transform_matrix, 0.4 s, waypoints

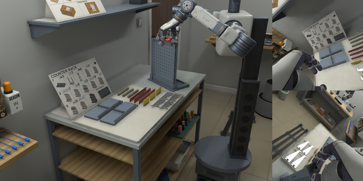R 419 32 369, 0 0 -100, 16 99 0, 17, tips 14 30 124, 24 63 126, 7 62 125, -10 40 60, -21 41 54. L 450 461 457, 0 0 -100, -100 7 0, 33, tips 15 -23 125, 24 -70 125, 6 -71 125, -10 -40 66, -21 -39 59. Base. Camera 364 1865 791, 17 -90 -40, -98 -18 -2
right matrix: -0.987 0.161 -0.003 0.419 0.161 0.987 -0.003 0.032 0.002 -0.004 -1.000 0.369; gripper: 0.017; thumb: 0.014 0.030 0.124; index: 0.024 0.063 0.126; middle: 0.007 0.062 0.125; ring: -0.010 0.040 0.060; little: -0.021 0.041 0.054
left matrix: -0.073 -0.997 -0.001 0.450 -0.997 0.073 0.001 0.461 -0.001 0.001 -1.000 0.457; gripper: 0.033; thumb: 0.015 -0.023 0.125; index: 0.024 -0.070 0.125; middle: 0.006 -0.071 0.125; ring: -0.010 -0.040 0.066; little: -0.021 -0.039 0.059
base: 0.000 0.000 0.000

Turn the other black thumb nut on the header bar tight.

right matrix: -0.618 0.786 -0.004 0.417 0.786 0.618 -0.008 0.033 -0.004 -0.008 -1.000 0.369; gripper: 0.003; thumb: 0.018 0.050 0.117; index: 0.022 0.052 0.122; middle: 0.006 0.053 0.121; ring: -0.010 0.041 0.058; little: -0.021 0.041 0.052
left matrix: -0.073 -0.997 -0.001 0.450 -0.997 0.073 0.002 0.461 -0.002 0.001 -1.000 0.457; index: 0.024 -0.070 0.126; middle: 0.006 -0.070 0.126; little: -0.021 -0.039 0.060
